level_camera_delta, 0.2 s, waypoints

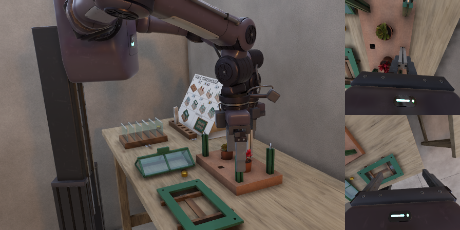R 132 310 720, 0 100 0, 0 0 -100, 110. L 263 415 1149, 0 100 0, 93 0 36, 20. Base. Camera 1391, -2 27 96, 100 7 0

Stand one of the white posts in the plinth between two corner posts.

R500500501500500500500 L500501497499500500480 B500500500
